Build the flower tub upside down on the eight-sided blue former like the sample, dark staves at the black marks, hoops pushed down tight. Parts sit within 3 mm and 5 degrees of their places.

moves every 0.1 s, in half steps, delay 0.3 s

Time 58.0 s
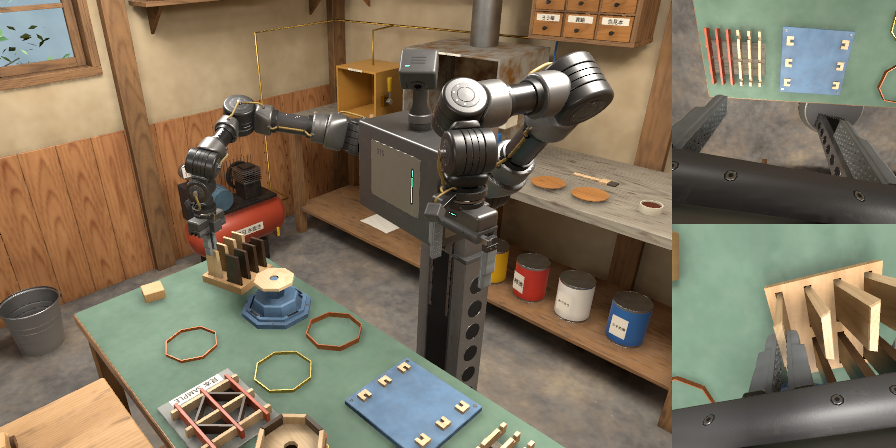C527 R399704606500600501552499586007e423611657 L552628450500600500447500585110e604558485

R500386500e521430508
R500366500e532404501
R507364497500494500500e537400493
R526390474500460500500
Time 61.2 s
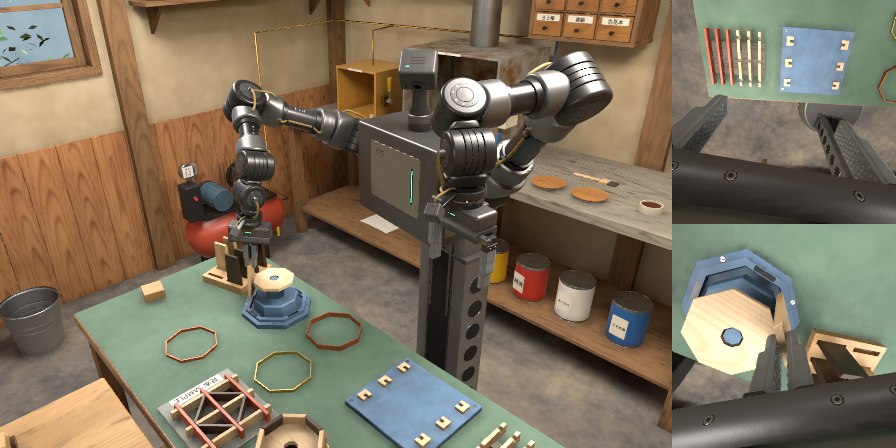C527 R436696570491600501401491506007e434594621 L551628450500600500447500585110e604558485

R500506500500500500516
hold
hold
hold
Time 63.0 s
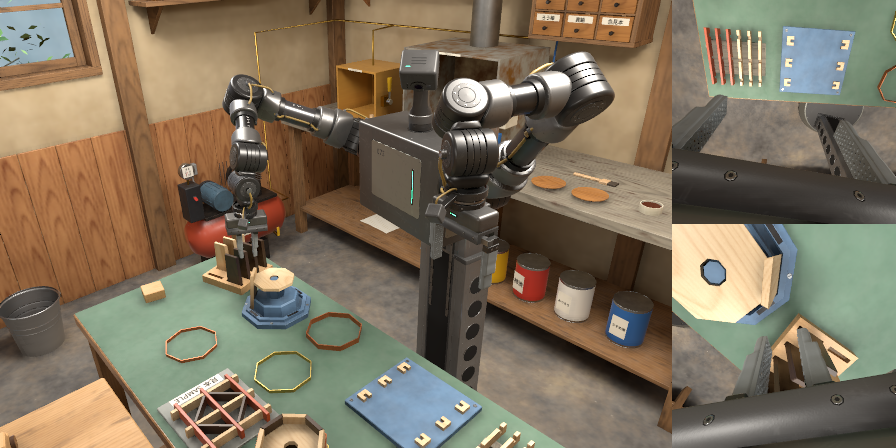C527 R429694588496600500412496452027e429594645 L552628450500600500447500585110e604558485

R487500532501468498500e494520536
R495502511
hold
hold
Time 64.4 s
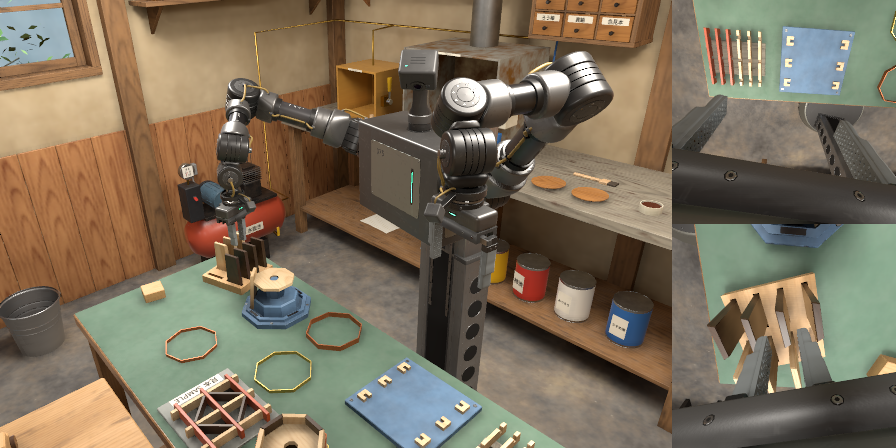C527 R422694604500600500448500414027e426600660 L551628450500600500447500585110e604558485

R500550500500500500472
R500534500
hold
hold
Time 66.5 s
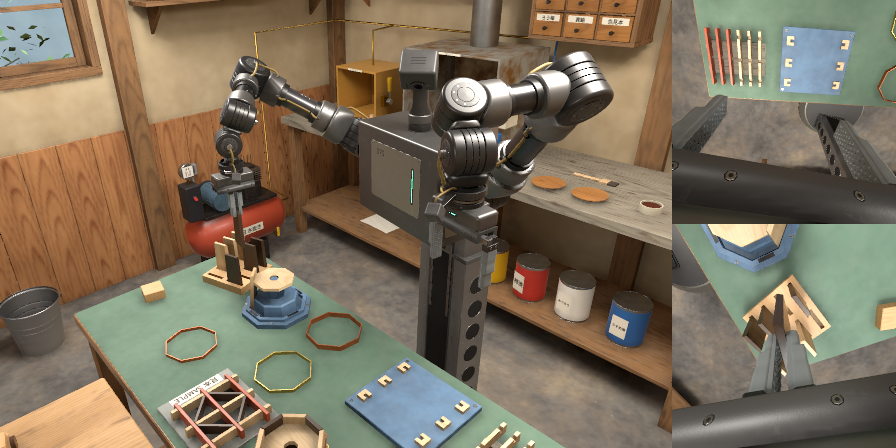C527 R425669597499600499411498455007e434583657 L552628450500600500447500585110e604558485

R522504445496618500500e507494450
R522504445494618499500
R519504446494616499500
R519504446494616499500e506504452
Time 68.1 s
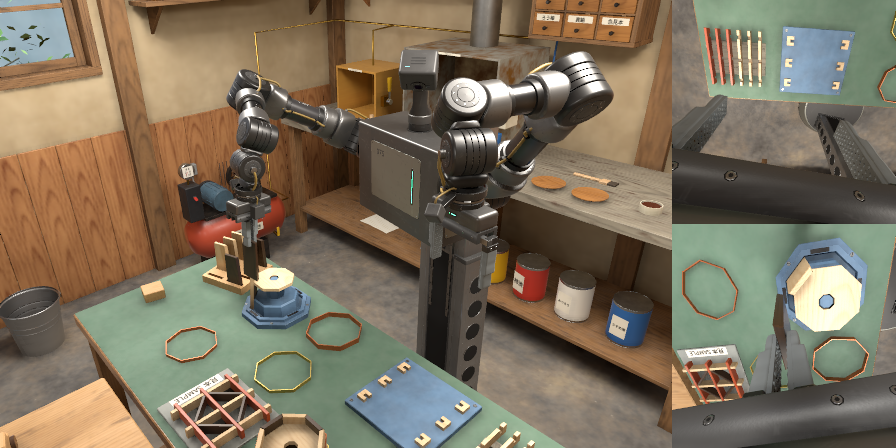C527 R440672558494600494573509568007e438587621 L552628450500600500447500585110e604558485

R500516500
R500536500502500501500
R499568502
R499590502
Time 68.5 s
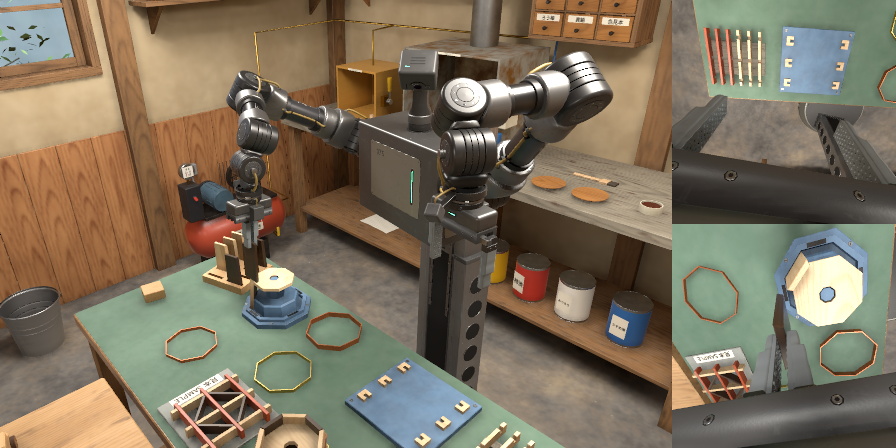C527 R440672558494600494575509566007e438587622 L551628450500600500447500585110e604558485

R499602502501500498500
R502596501
R503576502
R505560503e493534489
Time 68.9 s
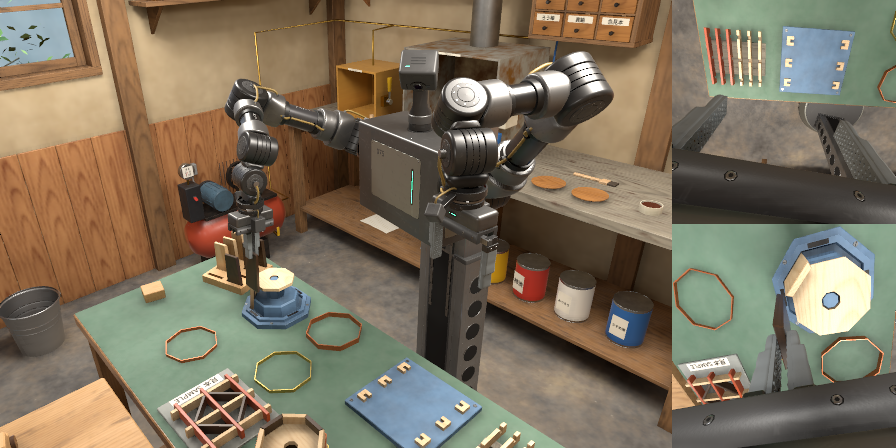C527 R440683558493600495575508566007e436593619 L552628450500600500447500585110e604558485

R502542504
R501530503
R501516503
R500506500500500500516
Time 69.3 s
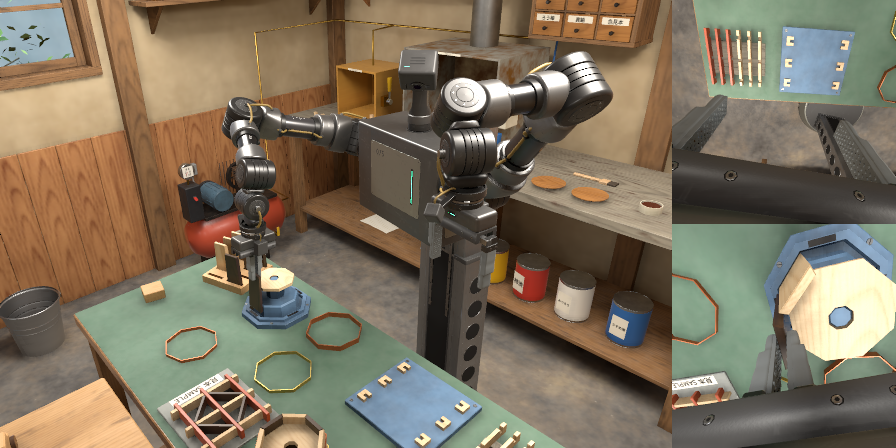C527 R440700558494600495575508566007e433605616 L551628450500600500447500585110e604558485

hold
hold
hold
hold
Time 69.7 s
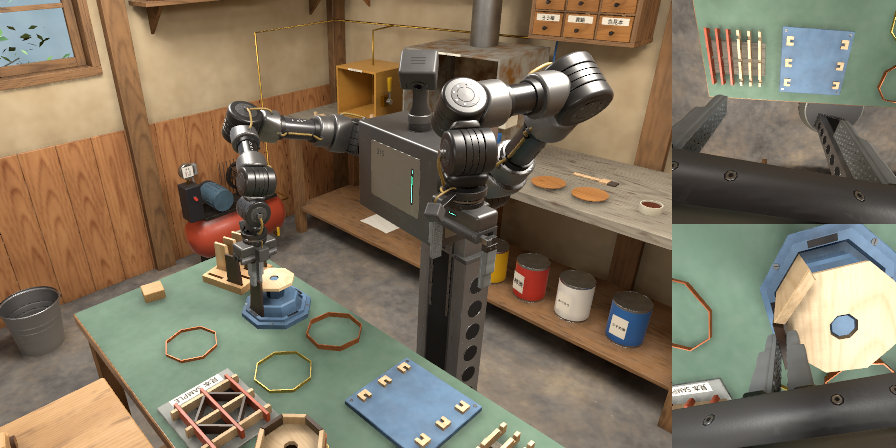C527 R440703559494600495575508566007e432606616 L551628450500600500447500585110e604558485

hold
hold
hold
R502480501
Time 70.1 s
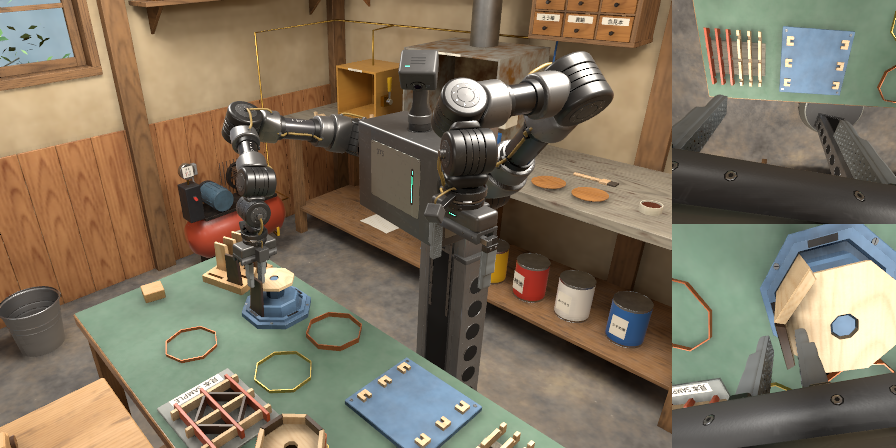C527 R440703559494600495575508566023e432606616 L551628450500600500447500585110e604558485

R500460507
R486448531500496500500
R467452562501492498500
R443470592504486498500
R429488611505482496503e476484607
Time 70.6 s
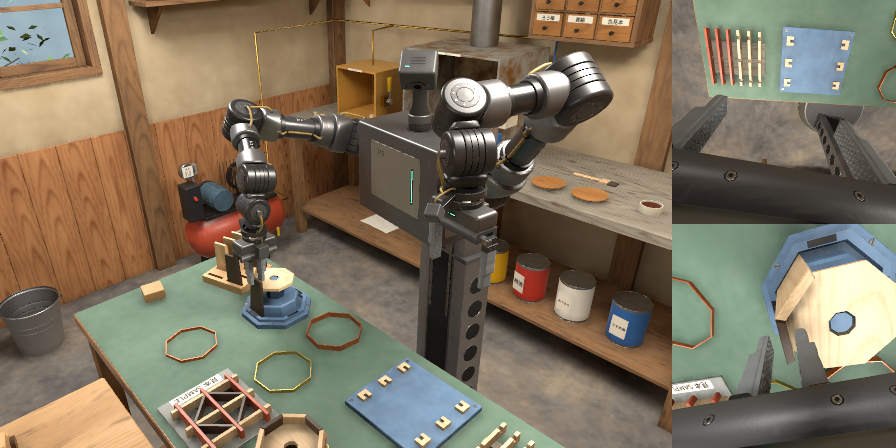C527 R440699559494600495575508566023e433604617 L551628450500600500447500585110e604558485

R424504620505482496500
R421504620504482498500
R424504620504482498500
R425502618504482498500e495502603
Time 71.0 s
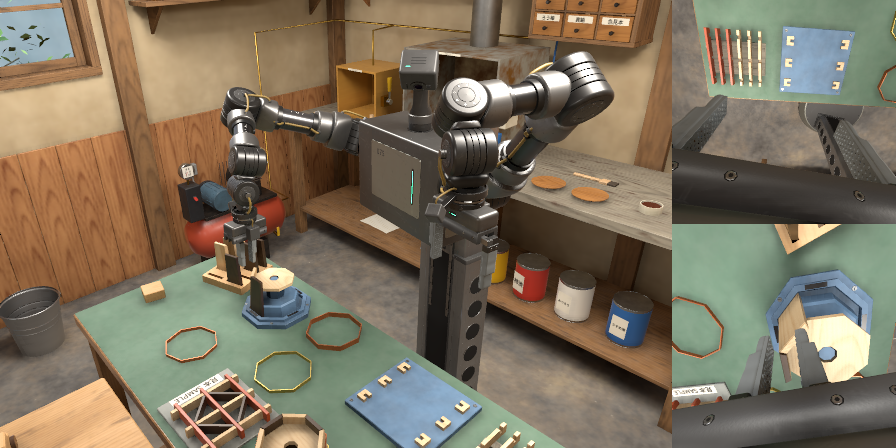C527 R432693574495600497569506572026e429599632 L552628450500600500447500585110e604558485

R426502616505482496500e500502594
R431502608504482498500e504502580
R445504586504486498500e504504561
R461502558501490498500e504502540
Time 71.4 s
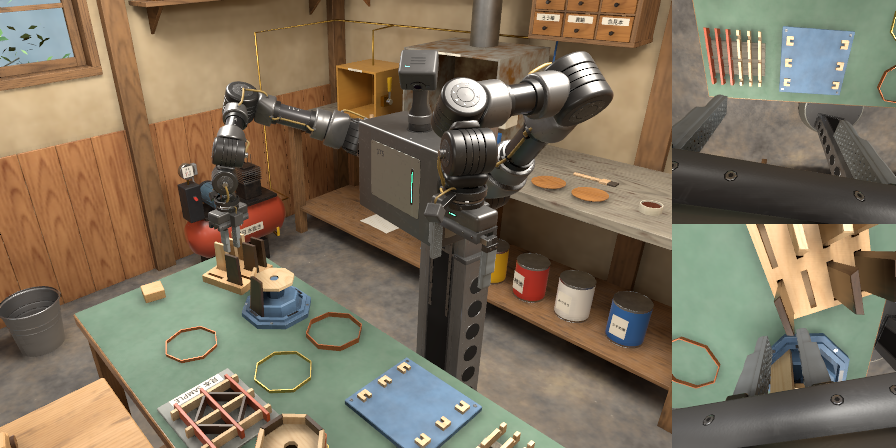C527 R415694599498600498559502580026e426600658 L552628450500600500447500585110e604558485

R479500530
hold
hold
R500500500
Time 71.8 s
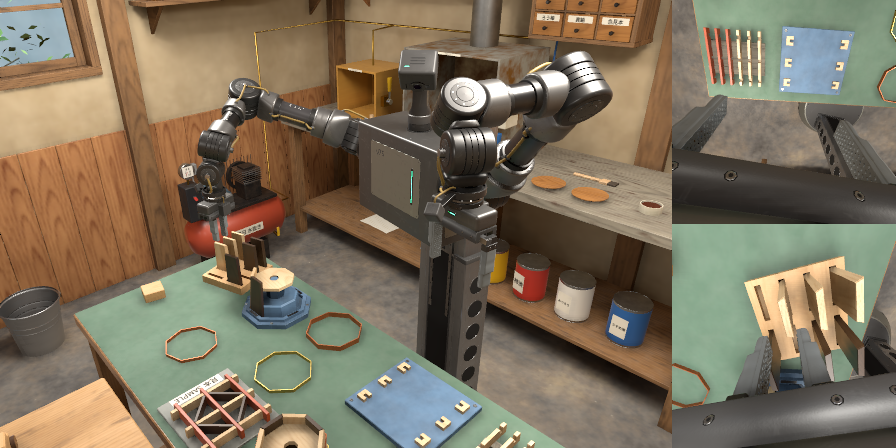C527 R406694613500600500553500585026e427601666 L551627450500600500447500585110e604558485

hold
R500510500
R500530500e492528502
R500546500e487544502
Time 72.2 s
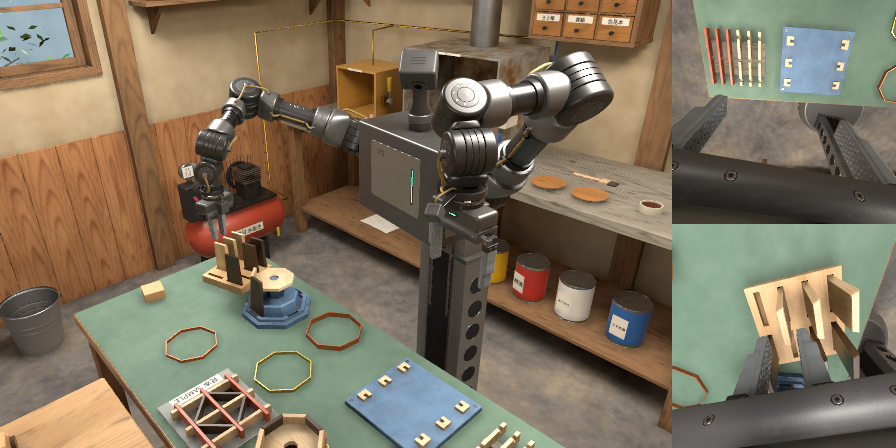C527 R405694615500600500552500586026e427601667 L552628450500600500447500585110e604558485

R499554502
R499542502500500500473
R502524501
hold
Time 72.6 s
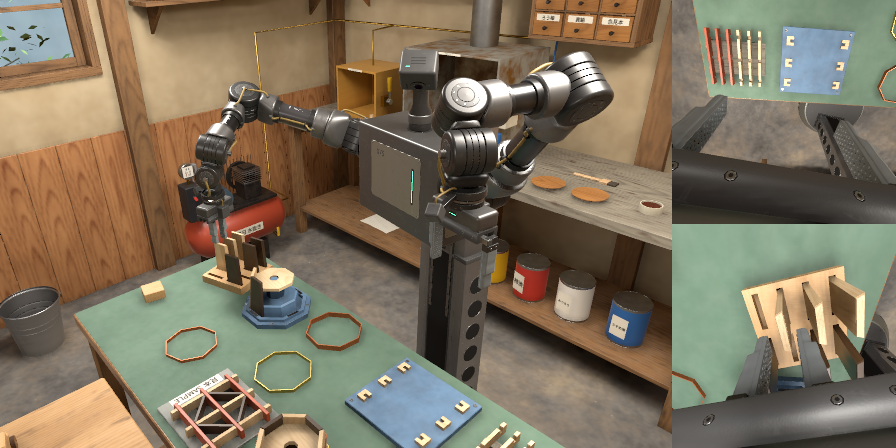C527 R405700615500600500552500585026e425607667 L552628450500600500447500585110e604558485

hold
hold
hold
R497490501
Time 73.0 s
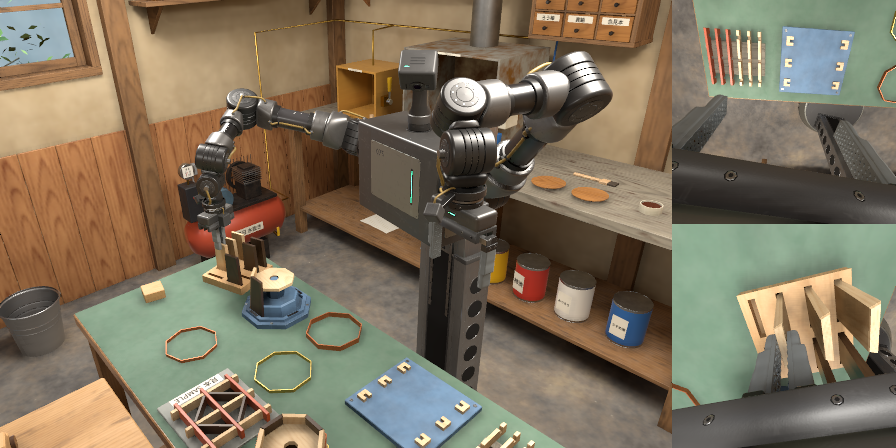C527 R405704615500600500552500585008e425609667 L551628450500600500447500585110e604558485

R500468500
R500436500
R503402499
R500374500
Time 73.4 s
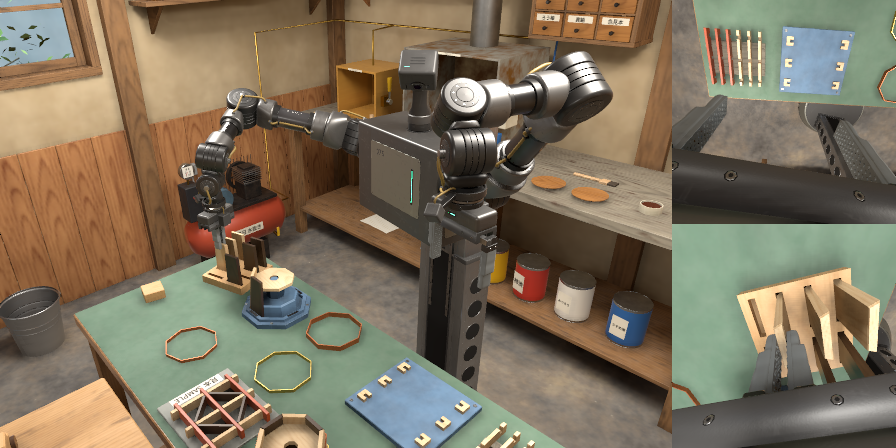C527 R404702615500600500552500585007e425608667 L551628450500600500447500585110e604558485

R501360498e531418503
R510378487500478500500e536408487
R528408463500440500500e532418471
R542450444499406502500e522444460
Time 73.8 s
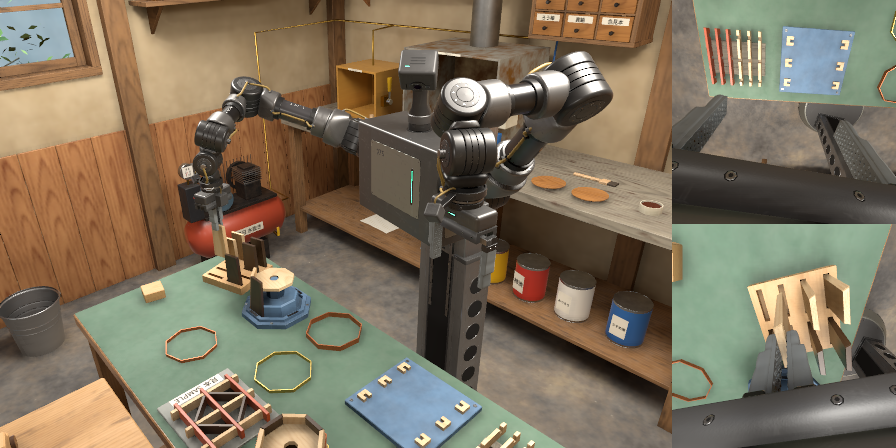C527 R405681615500600499552500585007e429596669 L551628450500600500447500585110e604558485

R549480432499388502500
R551498428497382501500
R551504428497380501500
R553506429496380502500
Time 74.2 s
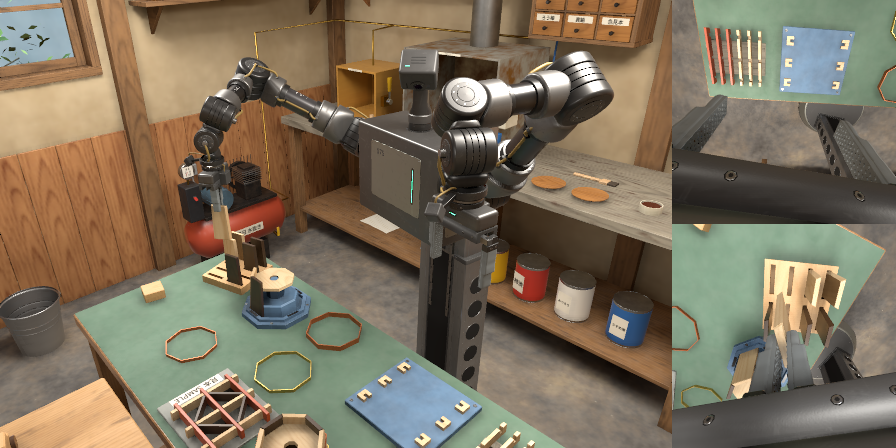C527 R411669606499600499503501600007e434584663 L552628450500600500447500585110e604558485

R553504429496380502500
R553504429498380503500
R552504427497378505500
R553506429497380505500
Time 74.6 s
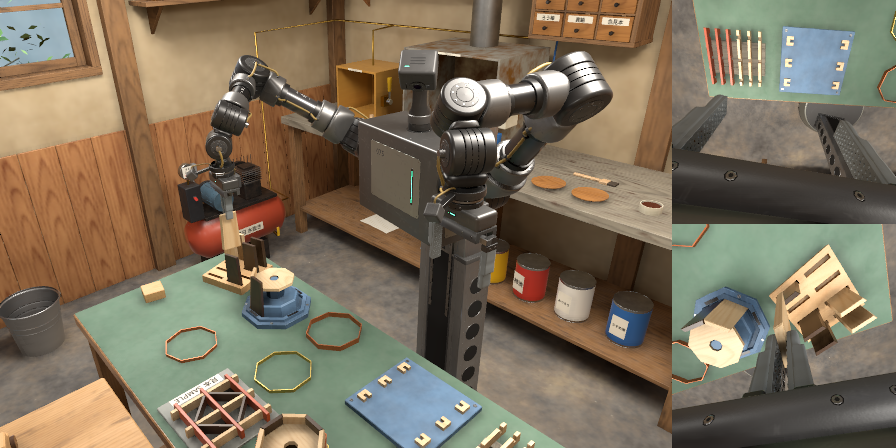C527 R420669594500600497439502579007e434582655 L551628450500600500447500585110e604558485

R553506429497380505500e518484441
R552504431497380505500e523482436
R553504429497380505500e526482436
R553502429497382508500e526486436
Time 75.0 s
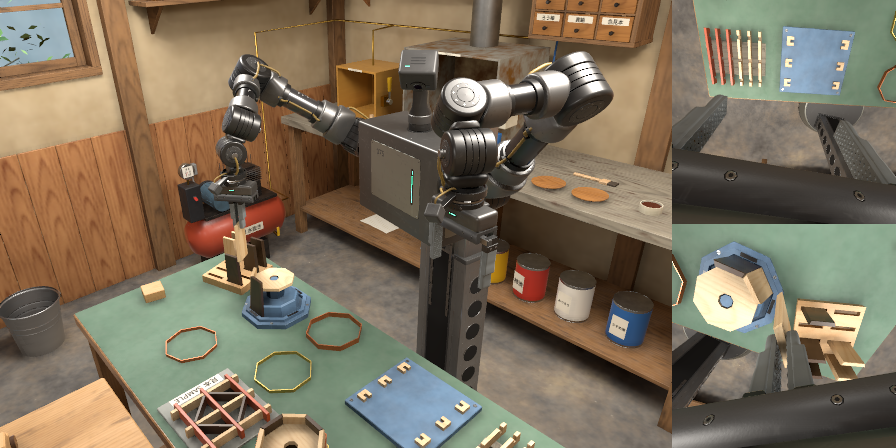C527 R431671579499600495400500503007e437579641 L551628450500600500447500585110e604558485

R551504428497382508500e529486433
R550504430497382508500e533486436
R548504433497386508500e533488438
R542502444497404508500e532490449
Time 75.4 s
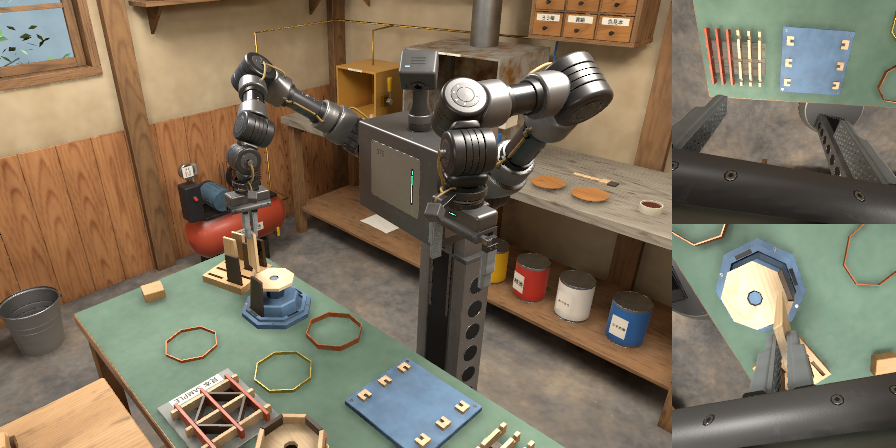C527 R441671565499600493427495432007e443576628 L552628450500600500447500585110e604558485

R532502456497426505500
R520502475498454503500
R509500489499478502500
hold
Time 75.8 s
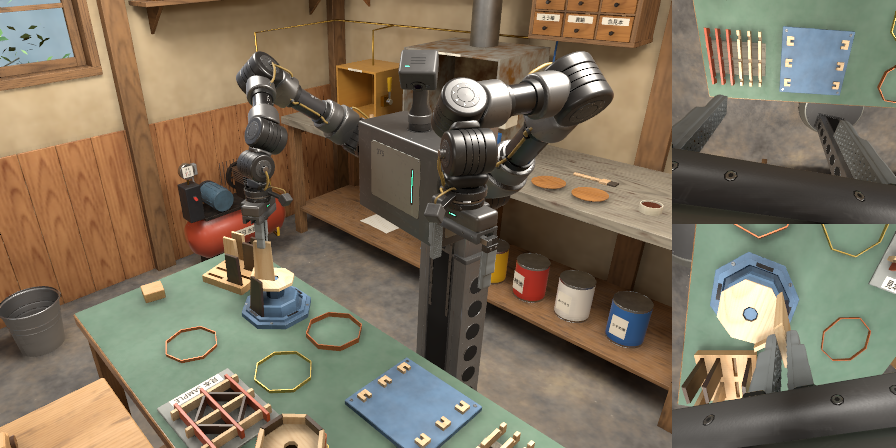C527 R449672554499600492484492402007e449574618 L552628450500600500447500585110e604558485

hold
R499500502500500500500
hold
hold
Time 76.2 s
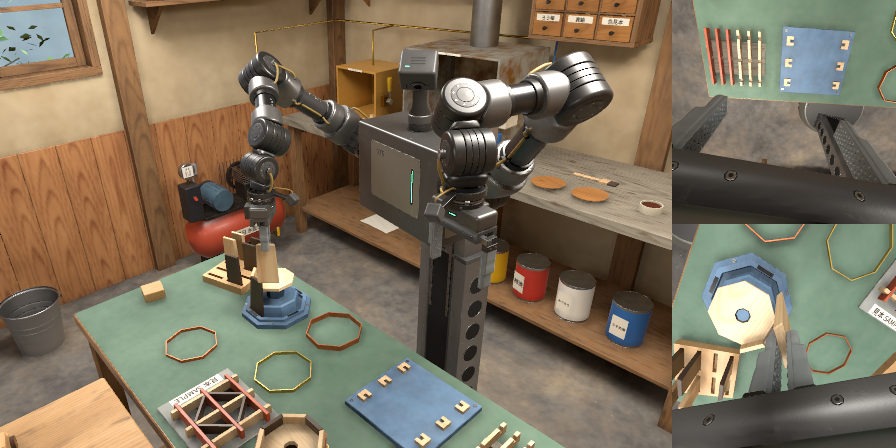C527 R451672553499600491494491401007e450574616 L551628450500600500447500585110e604558485

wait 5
R500518500
R500538500
R500570500
R500590500
R502602501
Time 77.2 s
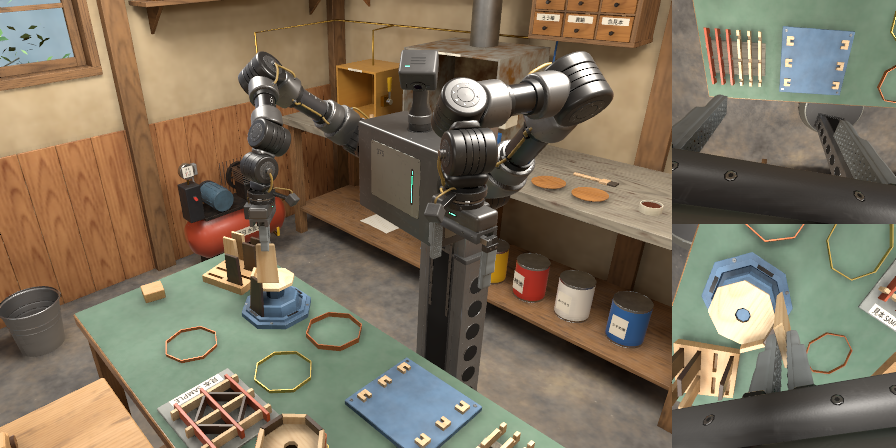C527 R450673553499600491494491401007e449574616 L552628450500600500447500585110e604558485

R501596503502500501500
R501578506
R500558507e477550491
R501540506e479540499
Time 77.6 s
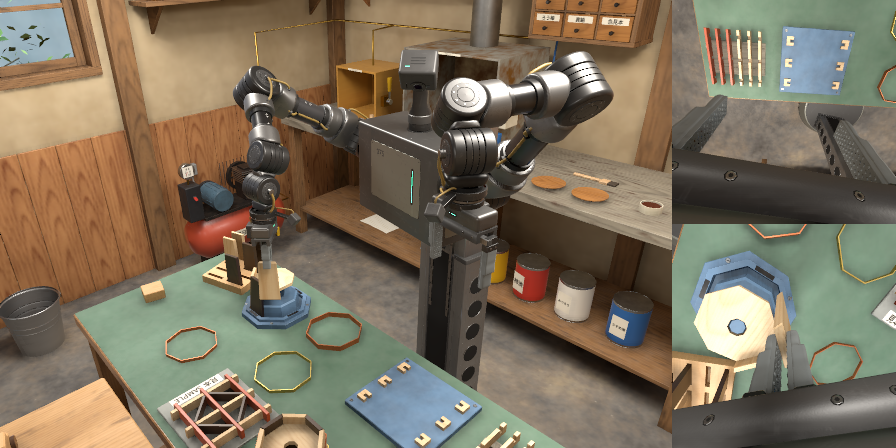C527 R450690553500600492494492401007e444587610 L551628450500600500447500585110e604558485

R498530503e484534499
R497518501e494516499
R500508500500500500516
hold
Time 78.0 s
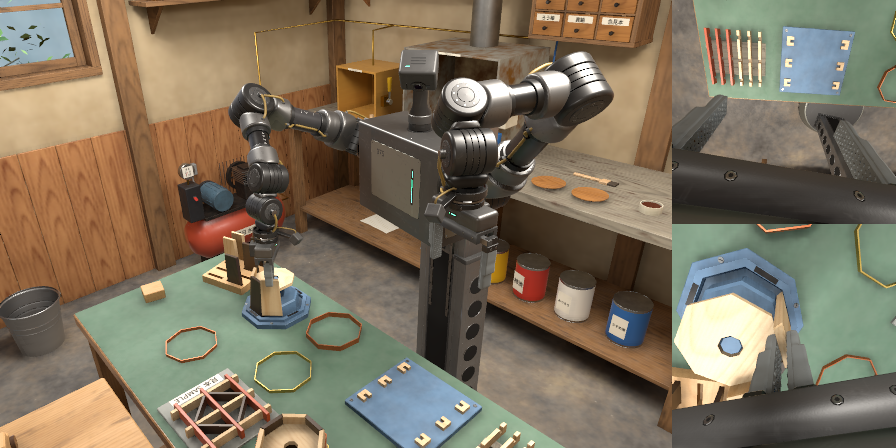C527 R451701554499600492493492401007e441594609 L552628450500600500447500585110e604558485

hold
hold
hold
hold
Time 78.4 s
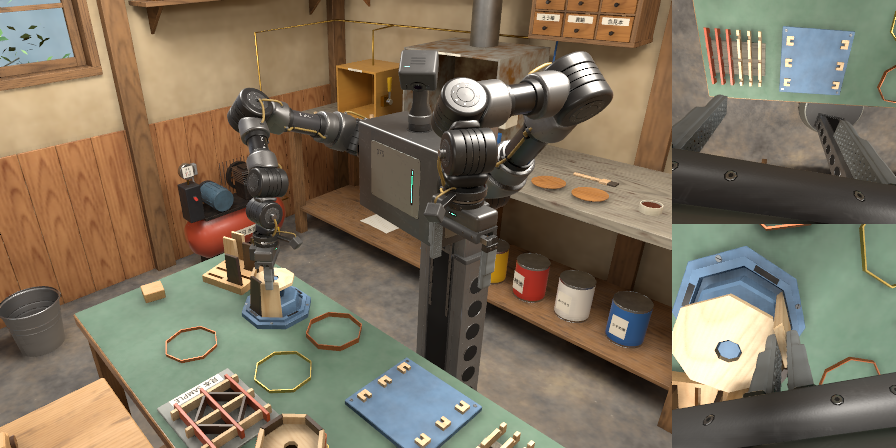C527 R451703554499600492494492401017e440596608 L552628450500600500447500585110e604558485

R500498500
hold
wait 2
R501480503
R496460510
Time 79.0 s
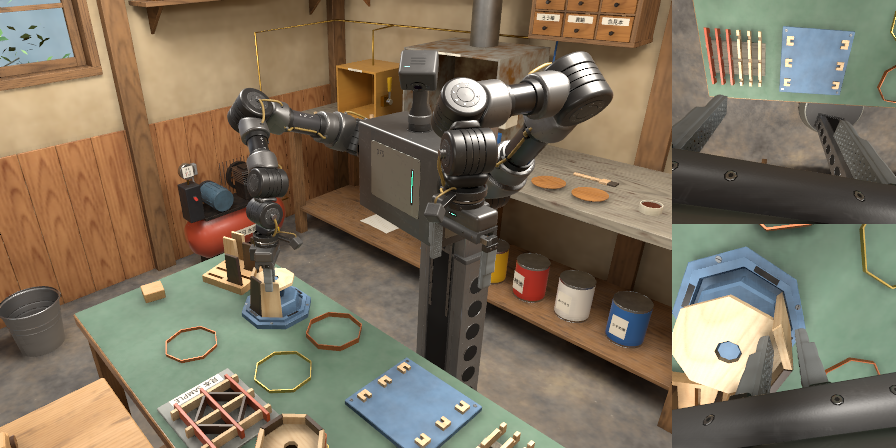C527 R451703554499600492494492401023e440596608 L552628450500600500447500585110e604558485

R478446531501508498500
R457452558504518498503
R430470586504528498500
R415490603505534496500e453510603
R407504612507538497500e449530609
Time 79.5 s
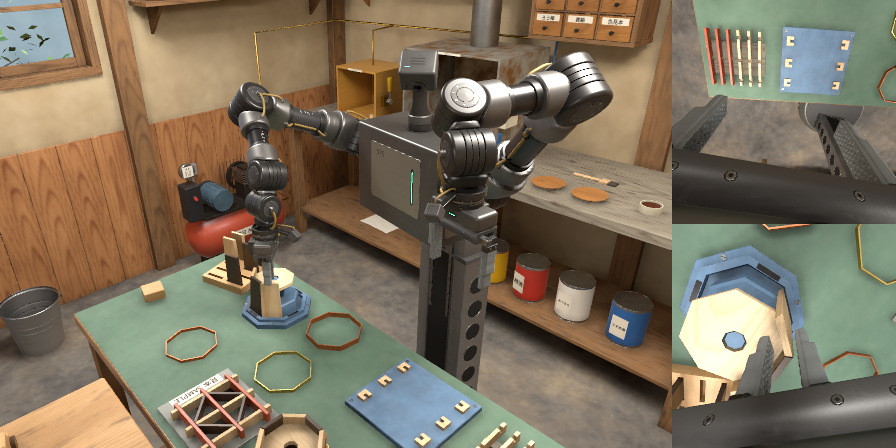C527 R448696557499600493491493401023e439590615 L552628449500600500447500585110e604558485

R407506612507538497500e453538610
R412506608506536499500e468530600
R419504600506534499500e473534596
R436504580506526499500e483528569
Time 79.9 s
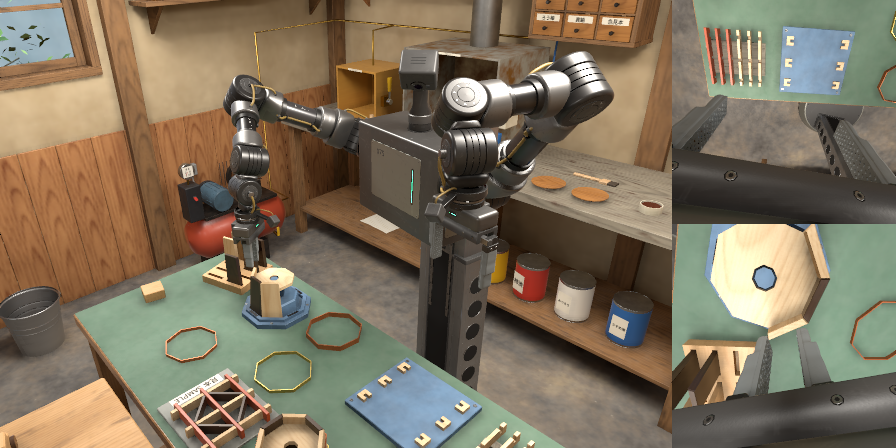C527 R433694576500600496469496405026e430594635 L551628450500600500447500585110e604558485

R455502557504518500500e490518546
R475500529503510502500
hold
hold
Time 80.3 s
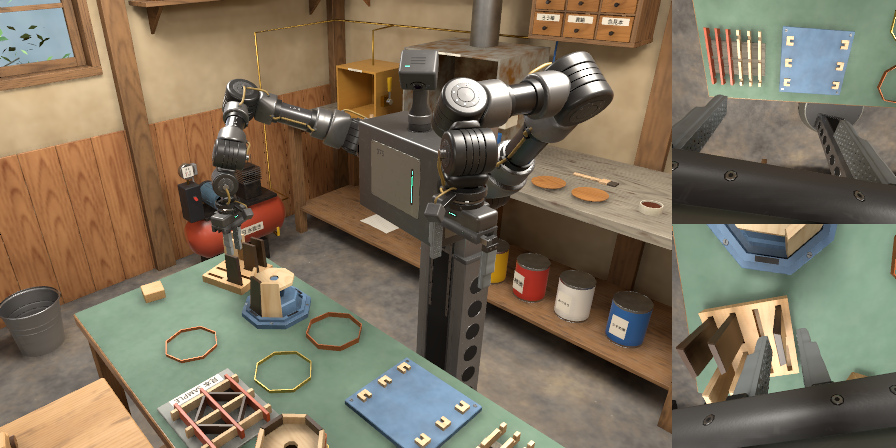C527 R418694594501600499450499413026e427599650 L552627450500600500447500585110e604558485

hold
hold
R500520500
R500540500
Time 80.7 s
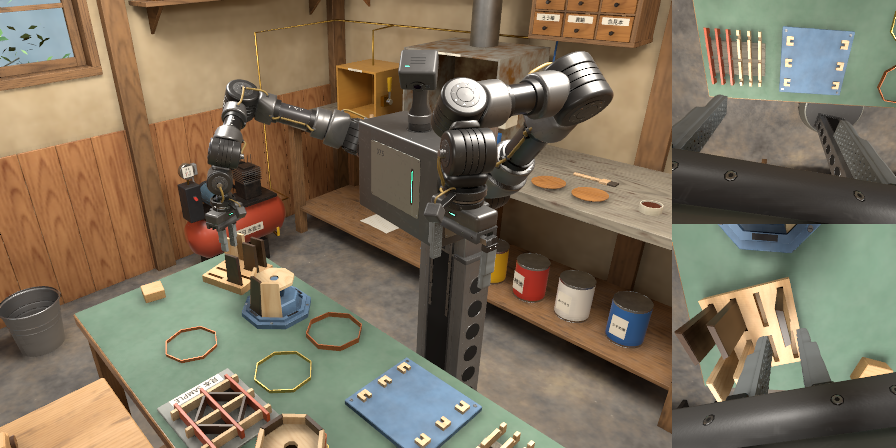C527 R416694596500600500448500415026e427599651 L552628450500600500447500585110e604558485

R502554501
R500550500500500500473
R501532498
R500514500
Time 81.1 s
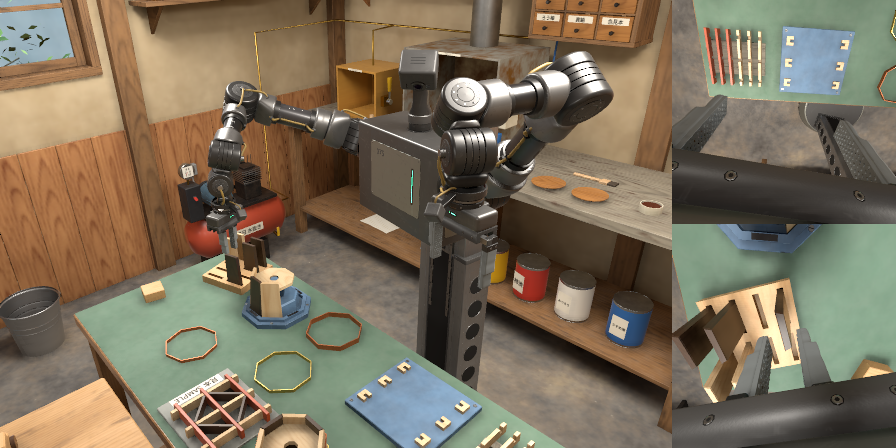C527 R416698596500600500448500415026e426601650 L552628450500600500447500585110e604558485

hold
hold
hold
hold
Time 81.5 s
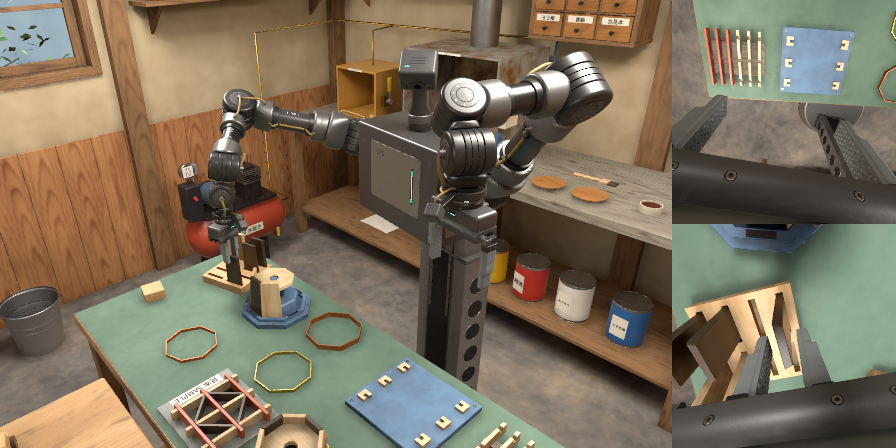C527 R416705596500600500448500415026e425605649 L551628450500600500447500585110e604558485

hold
R500496500
R500480500
R500458500
